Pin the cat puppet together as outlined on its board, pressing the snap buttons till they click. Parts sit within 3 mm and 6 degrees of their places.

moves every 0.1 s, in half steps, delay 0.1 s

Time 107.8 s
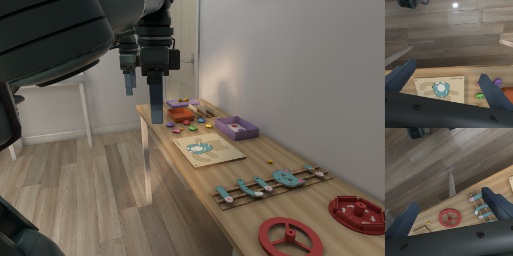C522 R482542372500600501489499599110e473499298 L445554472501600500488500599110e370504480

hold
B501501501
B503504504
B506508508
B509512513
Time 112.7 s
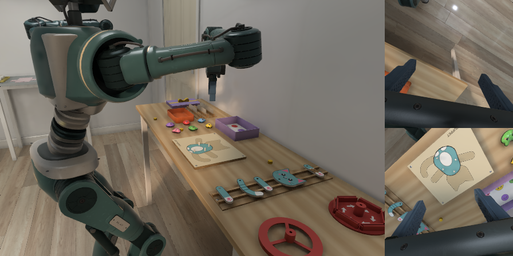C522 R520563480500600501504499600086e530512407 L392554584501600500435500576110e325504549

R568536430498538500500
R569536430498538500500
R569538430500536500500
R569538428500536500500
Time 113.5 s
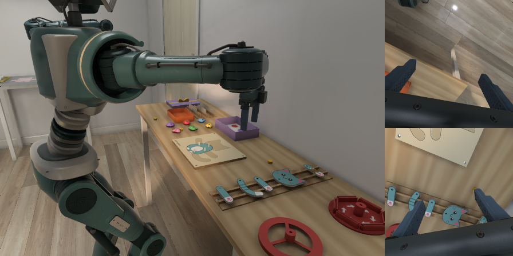C522 R551580449500600501557499582086e525520379 L392554584501600500435500576110e325505549

R569538430500536500500
R566540433500536498500
R563550436500536498500
R556562443500536500500
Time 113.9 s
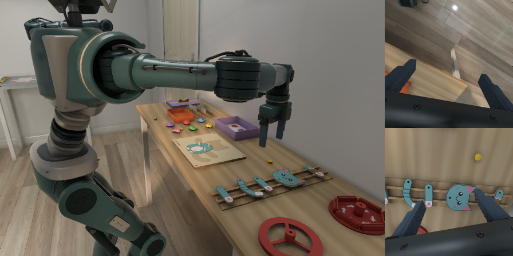C522 R566588434501600501578499563086e522524373 L392554584501600500435500576110e325505549

R541572457500534500500
R527574475500530498500
R514558488500522498500
R505540497500514498500
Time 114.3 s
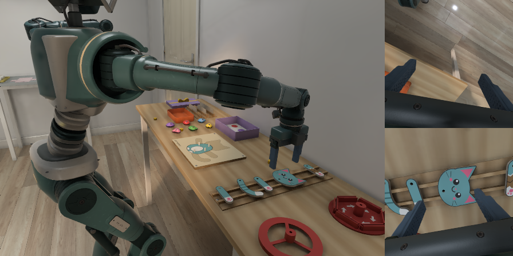C522 R574604426500600500591500542086e522528374 L392554584501600500435500576110e325505549

R500520500
R500506498500502500500
R500498500
hold
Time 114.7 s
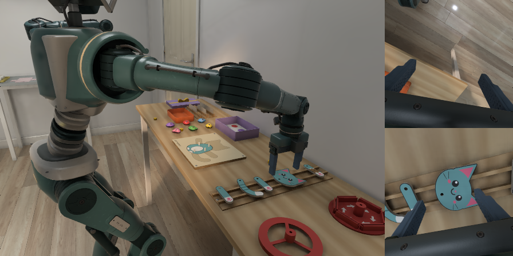C522 R574608425501600500593499538086e523529375 L392554584501600500435500576110e325505549

hold
hold
R507504502
R512512505500498500500
R512524505e511502522
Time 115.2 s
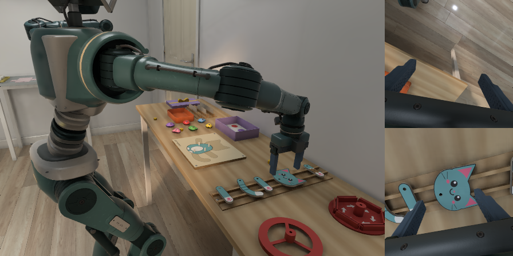C522 R575608426501600501593499538086e523529376 L392554584501600500435500576110e325505549

R509534502500498500500
R504530501
R500522500
R500512500
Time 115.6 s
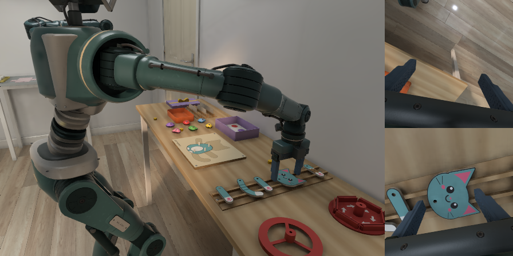C522 R577615427500600501592500539086e525531379 L392554584501600500435500576110e325504549

hold
hold
R500498500500498500481
hold
hold
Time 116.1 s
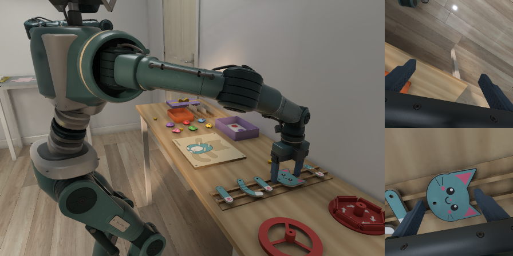C522 R577616427500600501592499540082e525531380 L392554584501600500435500576110e325504549

hold
hold
hold
R500486500500500500495
R497472505
